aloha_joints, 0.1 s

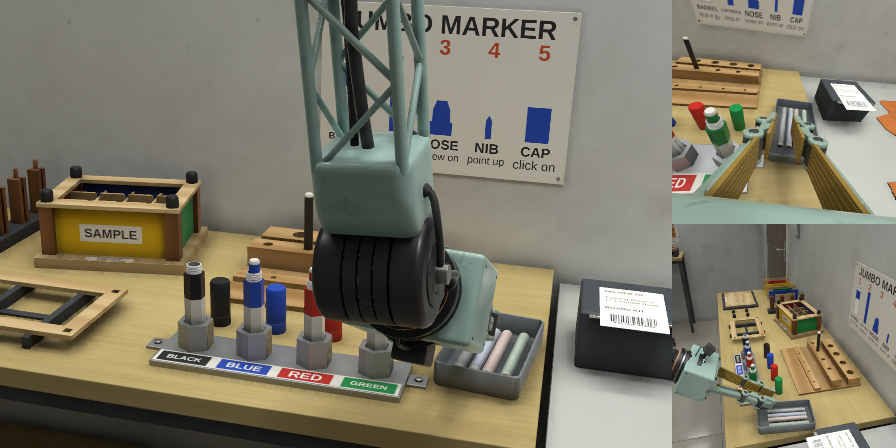R joints 46 54 119 -41 -55 6, 775 -505 71, 86 -11 -50, -13 -99 0, 28. Torso joints 144. Camera -163 -594 508, 92 23 -33, 25 -97 2
[0.800, 0.934, 2.083, -0.724, -0.951, 0.097, 0.16, 0.144]

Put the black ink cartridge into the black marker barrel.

[0.765, 0.855, 2.093, -0.674, -0.818, 0.144, 0.16, 0.144]
